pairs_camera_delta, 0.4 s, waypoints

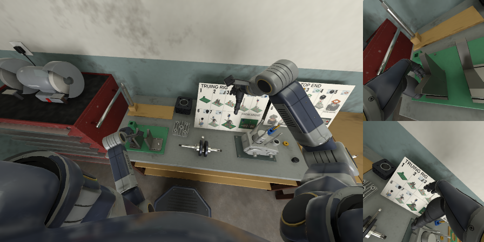R 238 -87 546, 0 57 82, 11 -82 57, 96, tips 15 -12 123, 21 106 124, 4 106 125, -13 107 122, -28 104 102. L -301 111 740, 0 57 82, 32 78 -54, 22, tips 15 -28 125, 24 -65 125, 6 -65 125, -10 -43 56, -22 -42 51. Base. Camera 729, 0 -57 -82

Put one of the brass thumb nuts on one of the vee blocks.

L: position x=+0 y=+6 z=+6 grip=-15 thumb thumb_x=+2 thumb_y=-16 thumb_z=-4 index index_x=-1 index_y=+8 index_z=-2 middle middle_x=+0 middle_y=+7 middle_z=-3 ring ring_x=+0 ring_y=+0 ring_z=+0 little little_x=+0 little_y=+0 little_z=+0 | base forward=+0 left=+0 turn_left=+0.0
